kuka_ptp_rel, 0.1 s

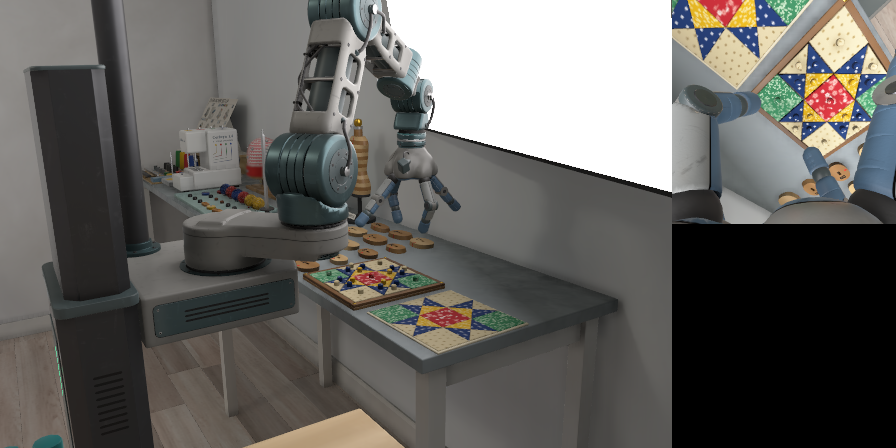R joints 48 -76 17 110 -2 52 -61, 488 54 156, 0 2 -100, -1 100 2, 69, tips 0 -44 158, 124 0 138, 0 44 157, -124 0 138. Torso joints 569. Base. Camera -245 -963 465, 46 85 -24, 87 -48 -3

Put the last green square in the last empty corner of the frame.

PTP_REL {A1 -0.05, A2 -2.82, A3 -3.61, A4 2.81, A5 0.42, A6 0.76, A7 2.51}
GRIP(70.1)
